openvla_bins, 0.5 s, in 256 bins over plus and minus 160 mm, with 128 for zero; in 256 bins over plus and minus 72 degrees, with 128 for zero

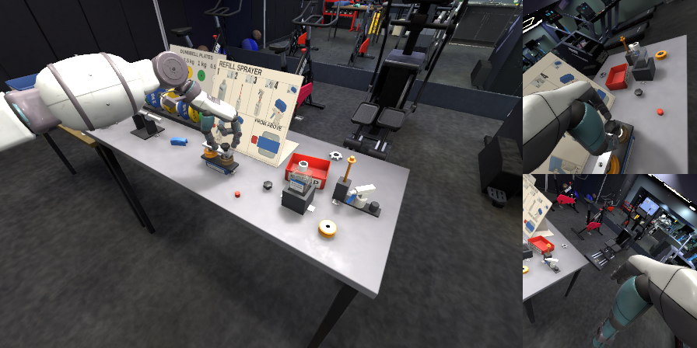R 530 -6 159, -1 74 67, 27 -64 72, 119, tips 21 -14 152, 30 130 154, 6 130 155. L -118 -97 720, 0 74 67, -98 14 -15, 22, tips 21 -28 153, 23 -88 155, 9 -55 93. Base. Head 15 42. Camera 1373, 0 -74 -67

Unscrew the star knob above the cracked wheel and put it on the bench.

128 128 128 128 128 128 255 128 128 128 128 128 128 128 128 128 128 128 128 128 128 128 32 128 124 128 128 133 128 128 128 128 128 128 128 128 128
